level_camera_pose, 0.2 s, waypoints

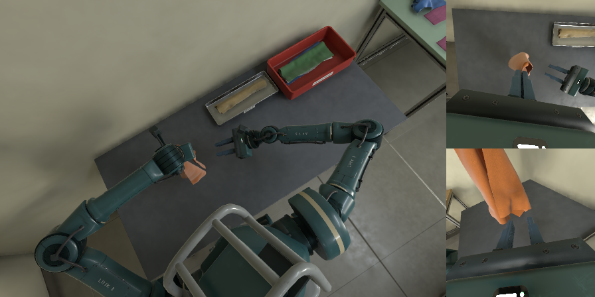R -100 971 303, -92 38 -13, -14 0 99, 28. L -215 795 234, -15 93 33, 94 3 34, 2. Base. Camera 1133, -8 95 30, 100 9 0
R475743326408538487486500599028 L446699308485593533594503534002 B500500500

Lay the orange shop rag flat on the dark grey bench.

R473744324408538490490500599028 L446699308484594532588498548001
